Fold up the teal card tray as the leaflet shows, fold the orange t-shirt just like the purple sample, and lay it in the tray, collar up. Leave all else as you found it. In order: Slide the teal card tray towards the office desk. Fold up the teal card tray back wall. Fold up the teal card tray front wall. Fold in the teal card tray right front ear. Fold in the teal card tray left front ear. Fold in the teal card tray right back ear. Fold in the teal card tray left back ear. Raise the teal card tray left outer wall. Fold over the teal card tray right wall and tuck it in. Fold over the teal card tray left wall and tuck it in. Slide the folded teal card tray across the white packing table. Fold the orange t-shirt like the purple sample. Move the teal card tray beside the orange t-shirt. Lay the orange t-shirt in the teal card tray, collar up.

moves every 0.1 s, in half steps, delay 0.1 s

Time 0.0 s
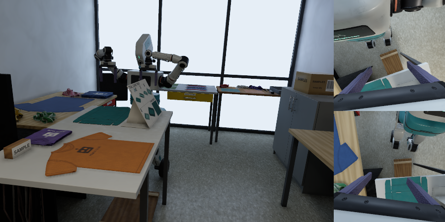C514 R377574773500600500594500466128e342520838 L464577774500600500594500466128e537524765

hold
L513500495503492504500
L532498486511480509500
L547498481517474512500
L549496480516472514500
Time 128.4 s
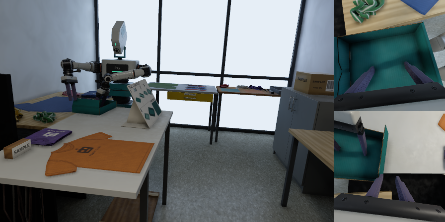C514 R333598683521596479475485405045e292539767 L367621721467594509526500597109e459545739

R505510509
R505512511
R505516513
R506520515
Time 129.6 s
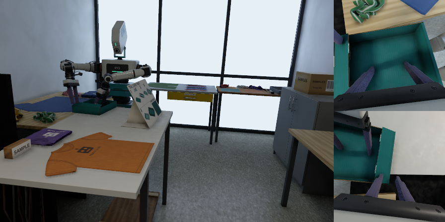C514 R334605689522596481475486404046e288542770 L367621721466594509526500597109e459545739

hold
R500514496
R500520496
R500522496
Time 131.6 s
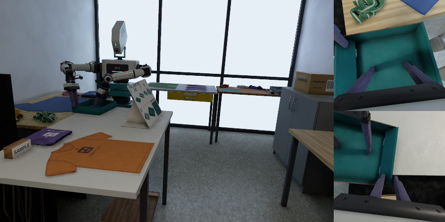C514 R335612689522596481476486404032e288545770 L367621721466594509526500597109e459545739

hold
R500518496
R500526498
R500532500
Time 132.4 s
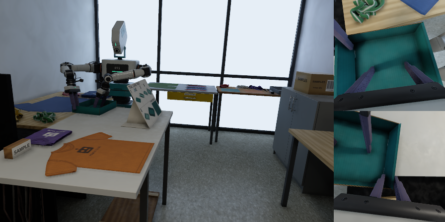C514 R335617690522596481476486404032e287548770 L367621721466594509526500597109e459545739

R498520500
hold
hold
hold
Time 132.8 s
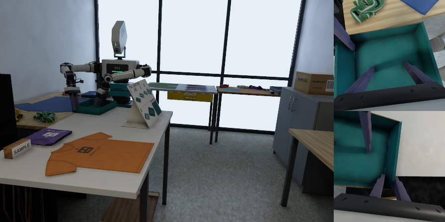C514 R335618690522595480476485404033e287548770 L367621721466594509526500597109e459545739

R498514500502500500490
R498514500502500500490
R498512500500500500490
hold
R498512498500502500490
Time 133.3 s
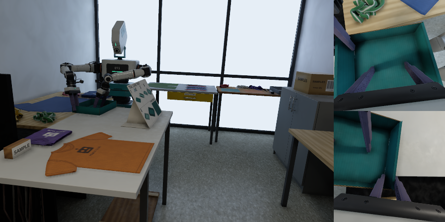C514 R335619690522596480476486404031e287548770 L367621721466594509526500597109e459545739

R498514498500502500490
R498514498500500500490
R498514498498500500490
hold
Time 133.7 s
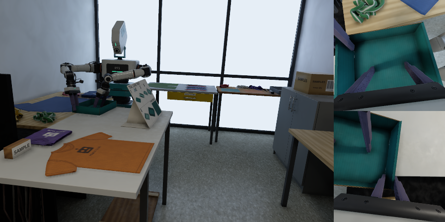C514 R335618690522596481476487404028e287548770 L367621721466594509526500597109e459545739

R498514498
R497514496498502500500
hold
R497512496498502500490
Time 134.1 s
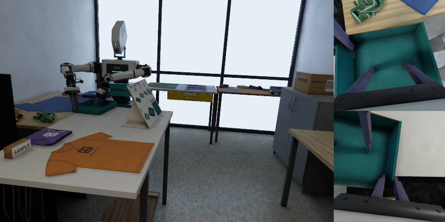C514 R335618690522596481476487404027e288549770 L367621721466594509526500597109e459545739

hold
R498512496496502500490
R498510498496502500490
R498510498498502500490
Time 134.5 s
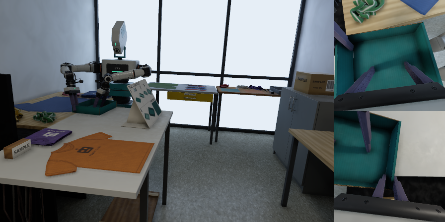C514 R335618690522596482476487404024e288549770 L367621721466594509526500597109e459545739

hold
R498508498496502500490
R498508500496500500490
R498508500496502500490
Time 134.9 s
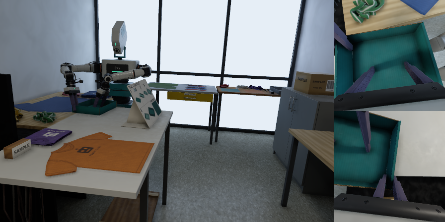C514 R335618690522596482476487404022e288549769 L367621721466594509526500597109e459545739

hold
hold
hold
hold
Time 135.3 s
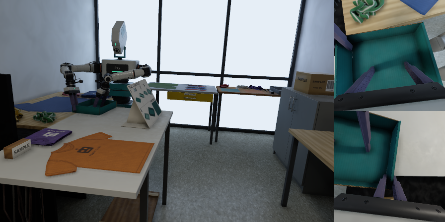C514 R335618690522596481476487404020e288549770 L367621721466594509526500597109e459545739

hold
R500508500498500500500
hold
R500508500498502500490
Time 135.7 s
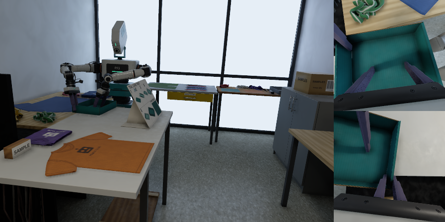C514 R335618689522596481476486404019e287549770 L367621721466594509526500597109e459545739

hold
hold
R500506500
hold
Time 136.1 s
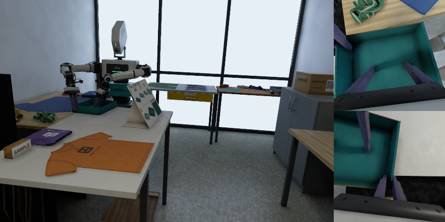C514 R335618689522596481476487404018e288549770 L367621721466594509526500597109e459545739

R502504500498500500492
R502504500498500500492
R502502500498500500493
R504502500498500500493
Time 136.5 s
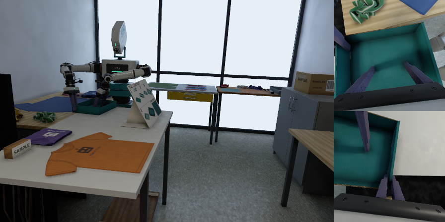C514 R334618689522596481475487404013e288549770 L367621721466594509526500596109e459545739

R504502500498500500493
R504502500498500500494
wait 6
R502502500 L503502492498498500493
L502482482496496500500
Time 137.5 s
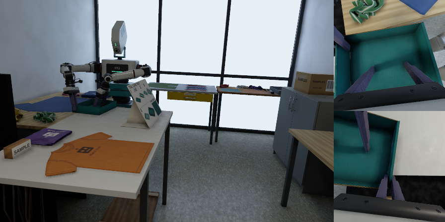C514 R334618689522596482475487404013e288549769 L367621721467594509526500596109e459545739

R498502498 L499466472494498499500
L498458469494500501500
L496462463494500501493
L495466457492498499500
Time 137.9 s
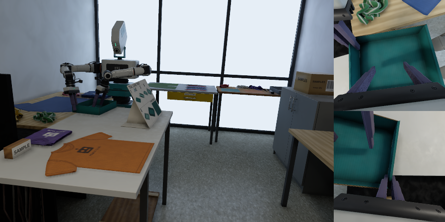C514 R334618690522596482475488404012e288548770 L367614715466594505525504597095e459542739

L493472455492498499493
L496474453492500501500
L496476451492500501493
L494478451492500499500
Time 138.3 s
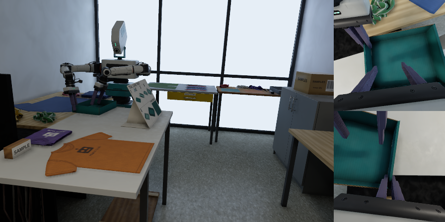C514 R334618690522596482475488404012e288548770 L366608705466594499525510596081e456540739

L492484451494500499493
L492488449494500501500
L492494447494500501493
L492498447494500501500
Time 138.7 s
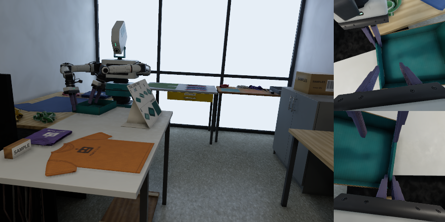C514 R334618690522596482475488404012e288548769 L364604693466594495525514596067e450539739

L490500446496500502493
L490502448496500502500
L494510469496498500493
L499516490
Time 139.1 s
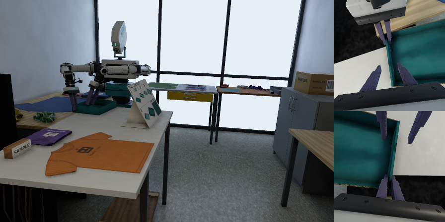C514 R334618690522596482475488404012e288548769 L363604682465594493525516595053e440542740

L500516498498500500493
L500516498
R498504496 L500514500500500500493
R498506496 L500512500
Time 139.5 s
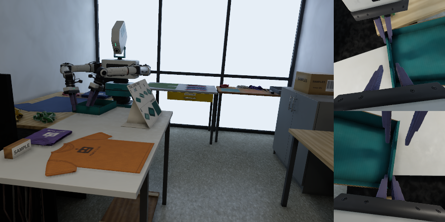C514 R334618690522596482475488404012e288548769 L363608682466594492525517595039e439543740

L500512500500500500493
R498508498 L498512500
R498510498 L498508498500500500493
L500506498
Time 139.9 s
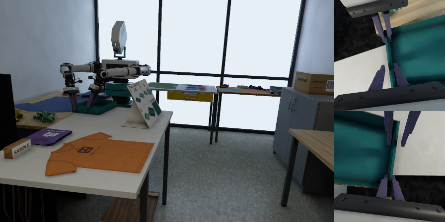C514 R334618689523596482475488404012e288549769 L363610682466594492525517595025e439545740

L500504500500500500493
hold
L500502500500500500493
hold
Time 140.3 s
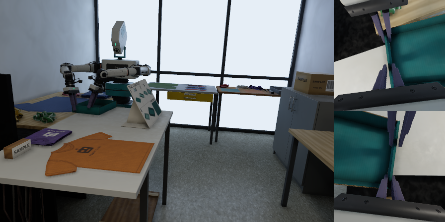C514 R334618689523596482475488404012e288549770 L363611682466594492525517595012e439545740

R500510498 L500500498500500500496
hold
hold
L498500496
L498500496500500500497
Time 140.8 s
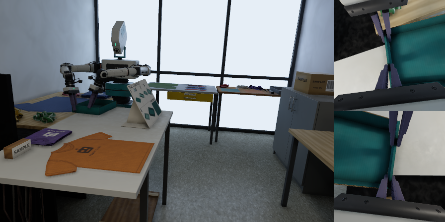C514 R334618689523596482475488404012e288549770 L363611682466594492525517595010e439545740

L500500496500500500497
L500500498500500500497
L500500498498500502497
L500500498498500502497
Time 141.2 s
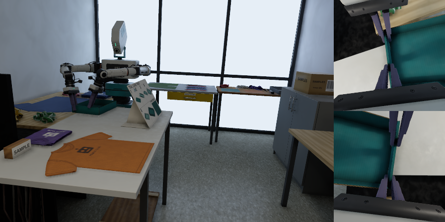C514 R334618689523596482475488404012e288549770 L363611682466594492525517595010e438545740

L500502498500500500500
L498506496
L498510496
L500512498
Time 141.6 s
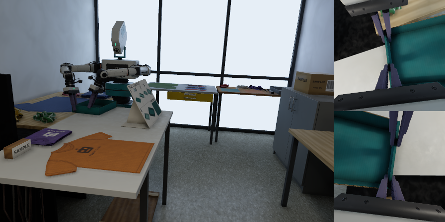C514 R334618689522596482475488404012e288549769 L363611682466594492525517595010e439546740

L500514498498500500497
L500516498500500500497
hold
hold
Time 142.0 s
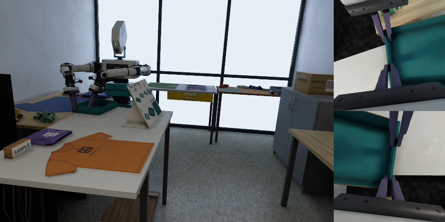C514 R334618689522596482475487404013e288549769 L363611682465593492525517595010e439546740

R498506500496498502523 L498510498500500498530
R498504500 L498504498
R498502500 L500500498
R498500498 L500498498
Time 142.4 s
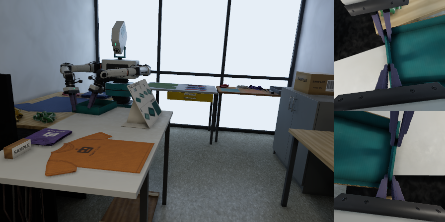C514 R334618689522596482475487404013e288549770 L363611682466594492525517595010e438546740

hold
R500498500
hold
L500500500
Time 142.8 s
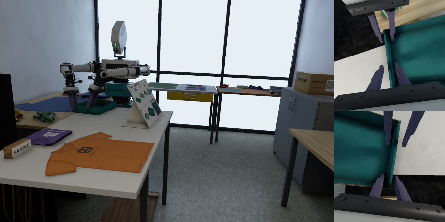C514 R334618689522596480476486404036e287549770 L362610682466594492525517595040e438545740

L500490500
L500480500
L500474500
L500476500
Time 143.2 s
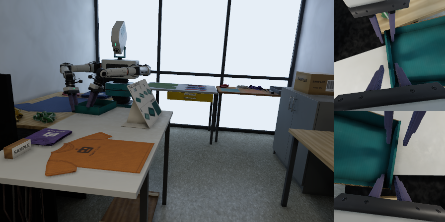C514 R334618689522596480476485404036e287548770 L363608682466594492525517595040e438544740

L500486500
hold
hold
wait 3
R502500502 L500500502
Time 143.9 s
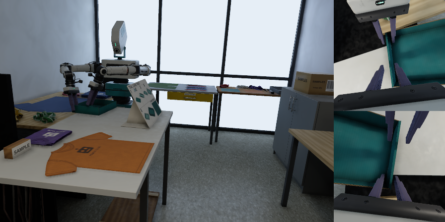C514 R334618689522596480476485404036e287548770 L363605682466594492525517595040e438542741

hold
R500498500
hold
hold
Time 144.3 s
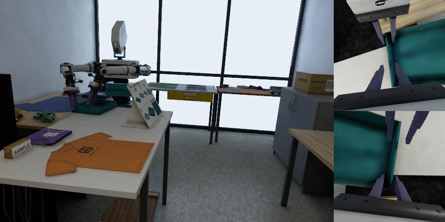C514 R334618689522596480476485404036e287548770 L362605682466594492525517595040e438542741

L496502502500500500460
L492502503
L490502503
L492502503
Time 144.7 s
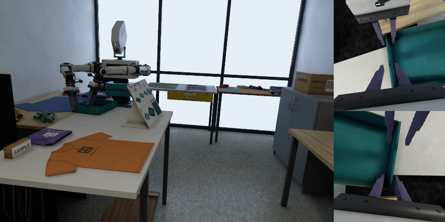C514 R334618689522596480476485404036e287548770 L361605682466594492525517595040e438543741

L492504503
L492504501
L496506502
L500508500
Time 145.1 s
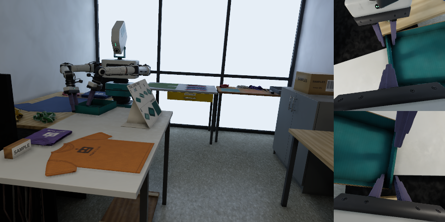C514 R334618689522596480476485404036e287548770 L360606683466594492525517595000e436543741

L502510500
L500512500
L500512500
L500514500
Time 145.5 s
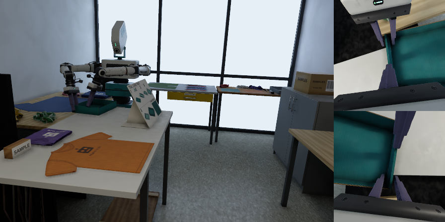C514 R334618689522596480476485404036e287548770 L360607683466594492525517595000e436544741

L500518500500500500500
L500520500
L500524500
L500526500
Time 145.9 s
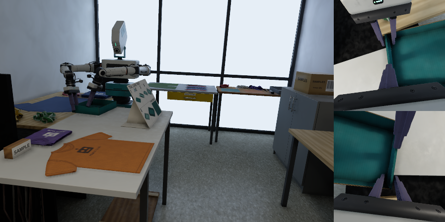C514 R334618690522596480476485404036e287548770 L360608683465593491524518595000e437544741

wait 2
R498502498502500498464
hold
R498502498500500500500
hold
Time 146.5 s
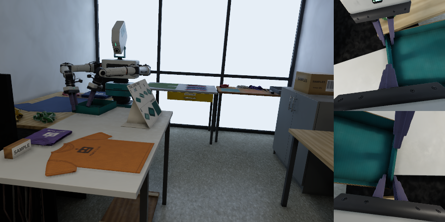C514 R334617689522595480475486404015e287548770 L360608683465593491524518595000e437544741

hold
hold
hold
hold
hold
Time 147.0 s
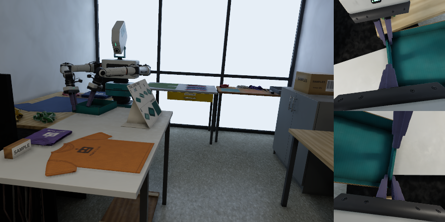C514 R334617690522596481475487404012e287548770 L360608683465593491524518595000e437544741

hold
R500506498
R500508498
R500512498
R500514498
R500518498
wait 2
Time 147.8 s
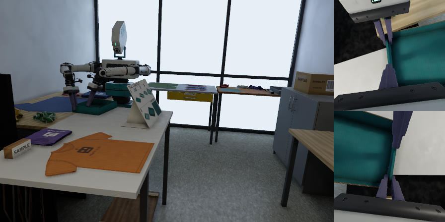C514 R334617689522596481475487404013e287549770 L360608683465593491524518595000e437544741

hold
R500518498
hold
hold
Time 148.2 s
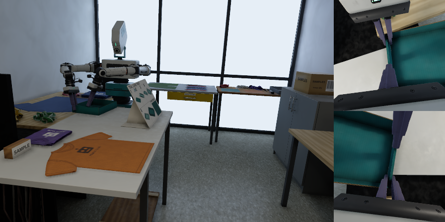C514 R334618689523596481475487404013e287549770 L360608683465593491524518595000e437544741

R500518498498498502521
hold
hold
hold
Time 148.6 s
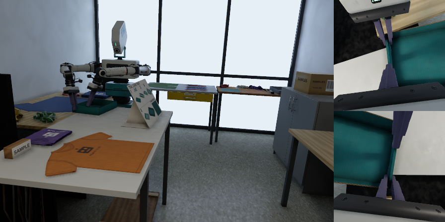C514 R334618690522596481475487404023e287549770 L360608683465593491524518595000e437544741

hold
R498500498500500500500
R498498498
R498496498
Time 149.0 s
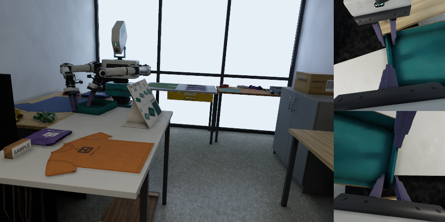C514 R334619690522596480475486404034e287549770 L360608683465593491524518595000e437544741

R498494498
R500496498
R500498496
hold
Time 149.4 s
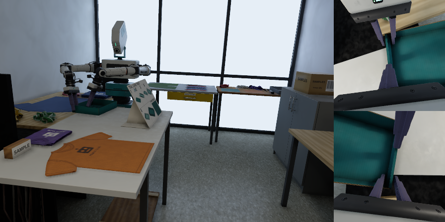C514 R334618690522596480475486404034e287549770 L360608683465593491524518595000e437544741

hold
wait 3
R498506496
hold
hold
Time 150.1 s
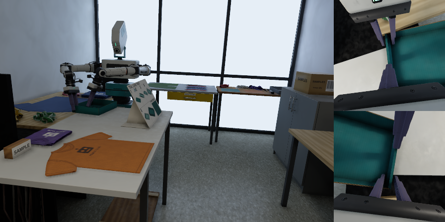C514 R334618689522596480475486404034e287549770 L360608683465593491524518595000e437544741

hold
R494476503500500500506 L500506500502500498540
R487450510 L499492506502502498500
R484438518500504500500 L503478525500502500500
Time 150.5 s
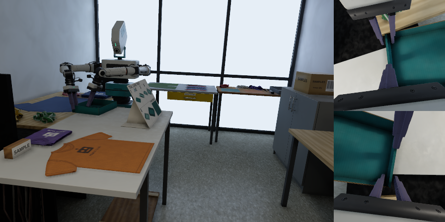C514 R333614690522596480475486404034e286548771 L360608683466594492525517595000e436544741

R482440528502510500500 L510470548
R483446538504516500500e475466527 L515476558e567462496
R482456546506522501500 L516486564e563466500
R481466556508528501500 L516492568e554478501
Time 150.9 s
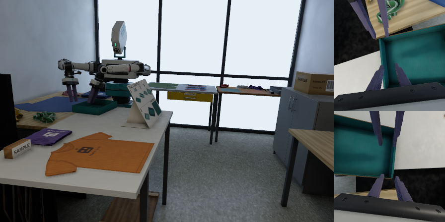C514 R329602697520596480467487407040e281541776 L362603693466594491525518595040e447538740

R483472560508532499500 L514496570
R486474563510534499500 L513500572
R491476561510534501500 L513502572500500500500
R499482560508534501500 L515502572
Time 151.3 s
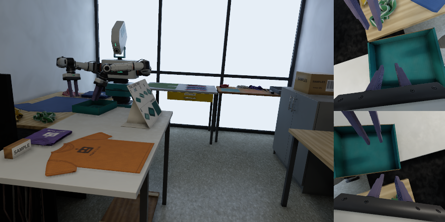C514 R326595710515597481444492417040e274537784 L365602709466593491525518595040e458534740

R503484561508534501500 L515500572
R505486561510534499500 L515500572
R507486559510534499500 L513500572
R509488560510534501500e492482519 L513502572500502500500
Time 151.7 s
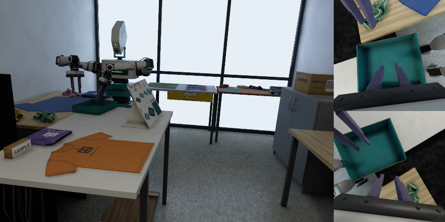C514 R326591724510598484425496434040e270534790 L368602725465593491525519595040e465530742

R509488560508534501500 L516502570
R509488560508534501500 L516502570500500500500
R509486560508534501500 L514504570
R509486560510534499500 L516506570e503482506
